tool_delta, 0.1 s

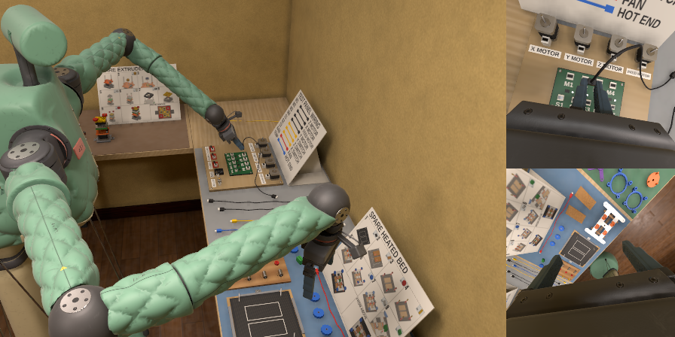R 163 811 757, 0 100 0, -49 0 -87, 110. L -38 1144 1857, 55 83 10, 18 0 -98, 14. Base. Camera 1246, 1 56 83, 100 -2 0

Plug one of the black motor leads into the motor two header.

R501499501500500500500 L483492527500501500486
